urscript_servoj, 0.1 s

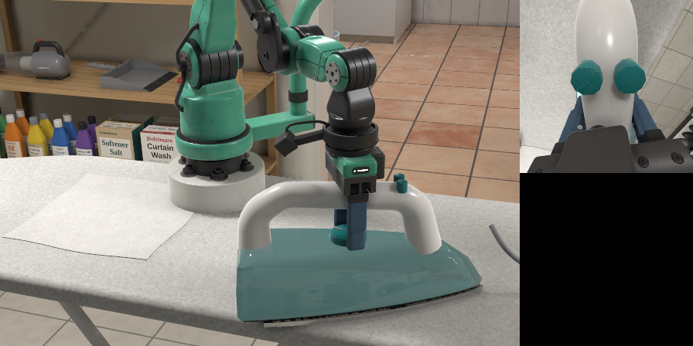R joints -5 21 128 0 90 -70, 329 27 968, 0 0 -100, 96 -27 0, 41. Camera 949 -359 1360, -83 38 -41, 43 90 -4
servoj([-0.0817, 0.3683, 2.2347, -0.0008, 1.5674, -1.2180])
rq_move(117)

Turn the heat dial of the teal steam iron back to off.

servoj([-0.0814, 0.3683, 2.2347, -0.0003, 1.5674, -1.3131])
rq_move(84)
